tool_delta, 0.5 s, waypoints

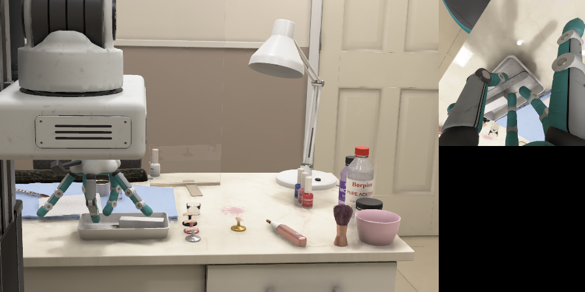R -242 454 1398, 5 100 0, 4 0 100, 31, tips 0 -25 147, 110 -36 131, 13 18 146, -13 18 146, -110 -36 131. Camera 504, 1 21 98, 100 -3 0

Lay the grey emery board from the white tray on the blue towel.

R504510527500500496492t500502500i503499497m501500500r499500500l497499497
